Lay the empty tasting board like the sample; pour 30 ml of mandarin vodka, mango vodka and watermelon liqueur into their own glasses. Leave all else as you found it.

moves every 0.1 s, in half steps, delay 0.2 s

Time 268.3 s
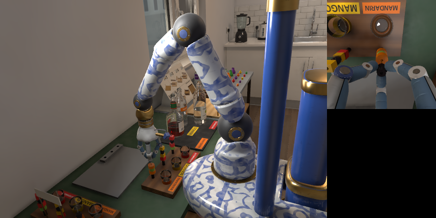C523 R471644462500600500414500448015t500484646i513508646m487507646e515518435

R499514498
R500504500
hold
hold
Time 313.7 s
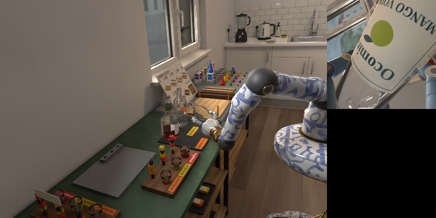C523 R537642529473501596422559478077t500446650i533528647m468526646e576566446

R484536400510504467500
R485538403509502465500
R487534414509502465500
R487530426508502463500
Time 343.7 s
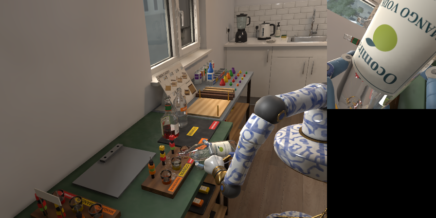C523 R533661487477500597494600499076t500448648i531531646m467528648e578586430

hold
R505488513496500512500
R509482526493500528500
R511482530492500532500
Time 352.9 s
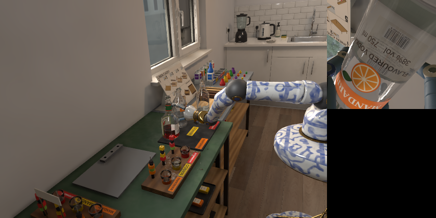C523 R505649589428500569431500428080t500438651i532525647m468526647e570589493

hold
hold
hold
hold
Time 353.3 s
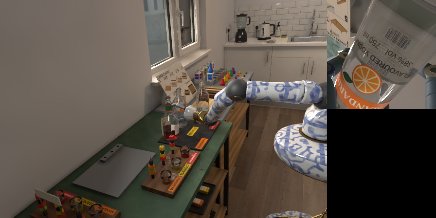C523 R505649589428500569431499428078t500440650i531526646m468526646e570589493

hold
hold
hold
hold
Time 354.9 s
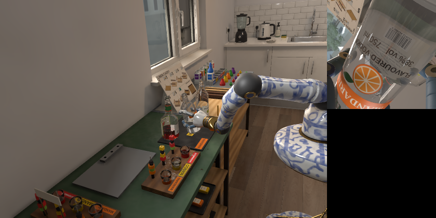C523 R518644553438505578425523438078t500441650i532526646m469527646e570574462

R512502394514516474500e529492414
R510502395512516475500e532492421
R507504394513516476500e529494437
R506508394514516474500
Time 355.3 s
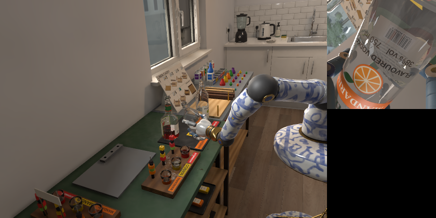C523 R522645530448507585425543450078t500441650i532526646m469527646e576571442

R502510396514516474500
R499514394514516474500
R495518396514516474500
R492522399514516474500
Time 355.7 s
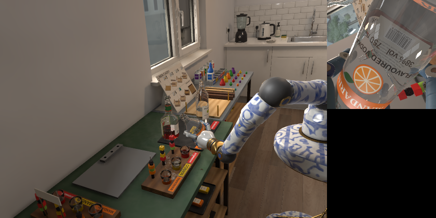C523 R524647507459506591429561464078t500441650i532526646m469527646e582571430

R490526400514516472500
R487528403514516472500
R488526415513512470500
R488524428512508466500
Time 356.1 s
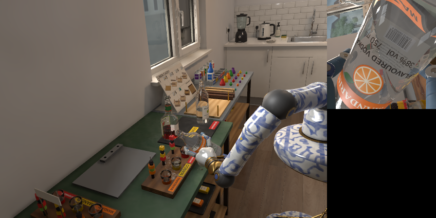C523 R522652484472503596439577480078t500441650i532527646m469527646e583579425

R489520444509504465500
R492516458510502467500
R493512467508500470500
R492510471505500471500
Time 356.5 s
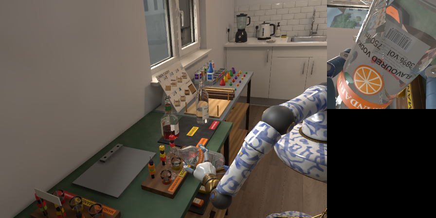C523 R520658470477500597458590490078t500442650i532527646m469528646e582592423

R493508475503500473500
R495506480504498480500
R498502488504498486500
hold
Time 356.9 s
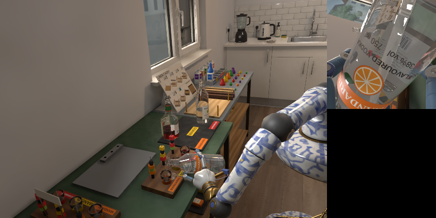C523 R519661464478500597476597495078t500442650i532527646m468528646e582598423

R500498500499500498500
hold
hold
hold
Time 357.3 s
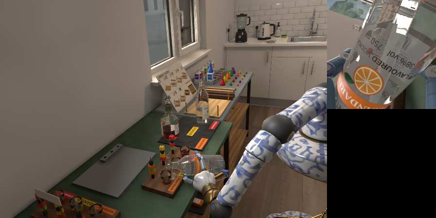C523 R518661462477500597480598496078t500442650i532527646m468528646e582600422

hold
R505506513500498494500
R508514523502494489500
R508506516502496489500
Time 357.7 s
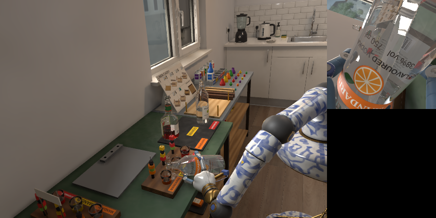C523 R518661463477500597480598496078t500442650i531527646m468528646e582600422

R504494505502498489500
R502488499502500489500
R502488499500500489500
R503488501500500489500
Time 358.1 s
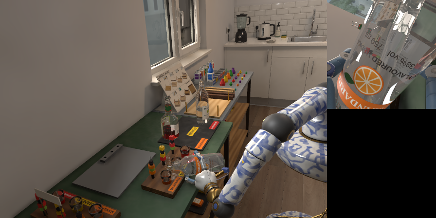C523 R519663466474499597488599498078t500442650i531527646m468528646e582599422

R503488501501502491500
R502490499500502494500
R502492499501500496500
hold
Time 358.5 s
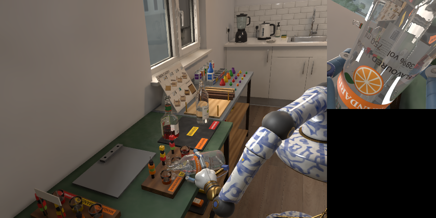C523 R520661466475500597494600499078t500442650i531527646m468528646e582596422

hold
hold
R501496502499500498500
hold
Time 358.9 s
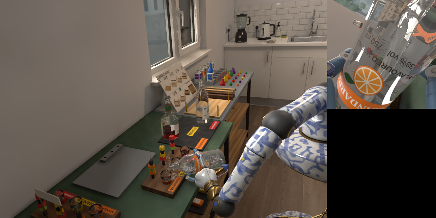C523 R520661466474500597495600499078t500442650i531527646m468528646e582596422

hold
hold
R502494499501500496500
hold
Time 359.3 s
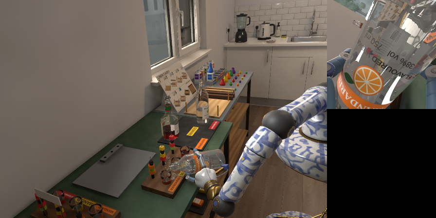C523 R520661466474500597495600499078t500442650i531527646m468528646e582596422

hold
hold
hold
R500496500499500498500
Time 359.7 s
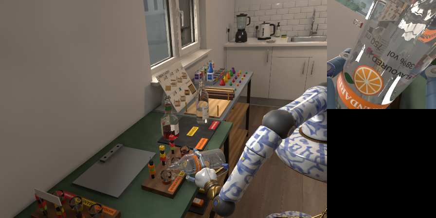C523 R520660466474500597497600499078t500442650i531527646m468528646e582595422

R500494500499500496500
hold
hold
hold
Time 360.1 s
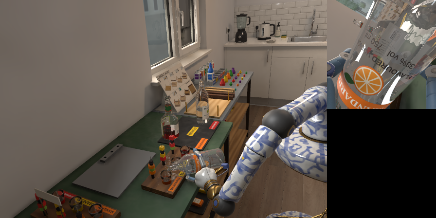C523 R520660466474500597498600499078t500442650i531527646m468528646e582595422

hold
hold
hold
hold
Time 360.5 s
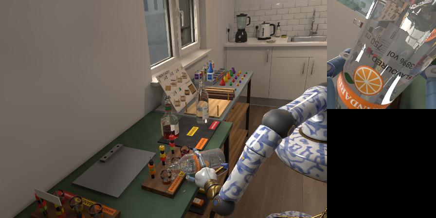C523 R520660466474500597498600499078t500442650i531527646m468528646e582595422

hold
hold
hold
hold
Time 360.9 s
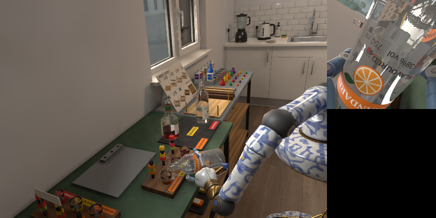C523 R520660466474500597498600499078t500442650i531527646m468528646e582595422

hold
hold
hold
hold
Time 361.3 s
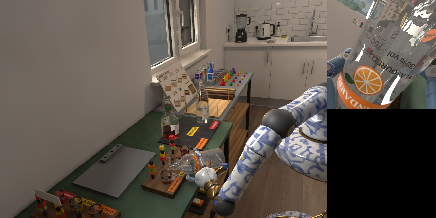C523 R520660466474500597498600499078t500442650i531527646m468528646e582595422

R501494502501500497500
R501494502501500496500
R502494499
hold
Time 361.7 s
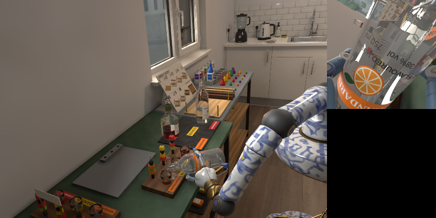C523 R520660466474500597499600500078t500442650i531527646m468528646e582595422

hold
hold
hold
hold
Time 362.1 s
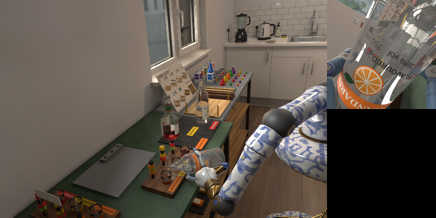C523 R520659466474500597499600500078t500442650i531527646m468528646e582594422

hold
hold
hold
R501494502501500497500
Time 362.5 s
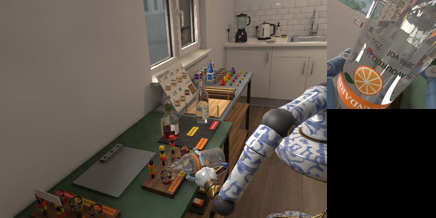C523 R520659466474500597499600500078t500442650i531527646m468528646e582594422

hold
R500496500499500498500
hold
hold
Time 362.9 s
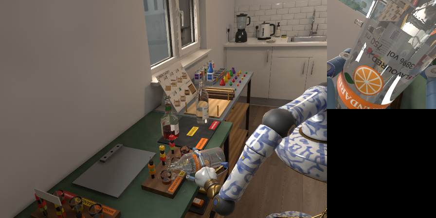C523 R520659466474500597500600500078t500442650i531527646m468528646e582594422

hold
hold
hold
hold
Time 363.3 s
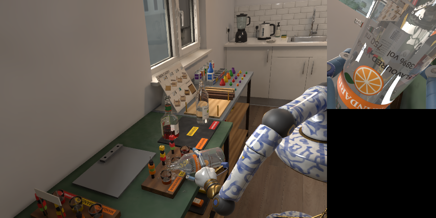C523 R520659466474500597500600500078t500442650i531527646m468528646e582594422

hold
hold
hold
hold
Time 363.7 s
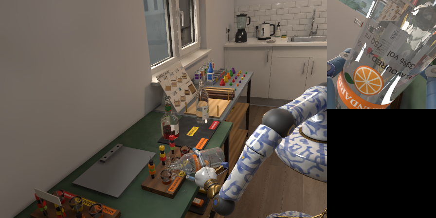C523 R520659466474500597500600500078t500442650i531527646m468528646e582594422

hold
hold
hold
hold
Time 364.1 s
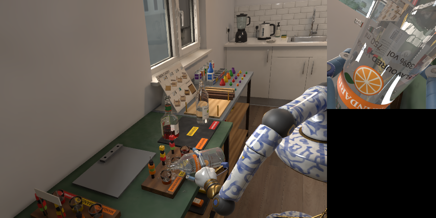C523 R520659466474500597500600500078t500442650i531527646m468528646e582594422

hold
hold
hold
hold
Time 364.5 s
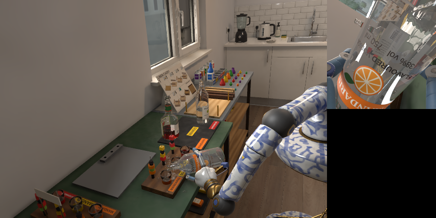C523 R520659466474500597500600500078t500442650i531527646m468528646e582594422

hold
hold
hold
hold
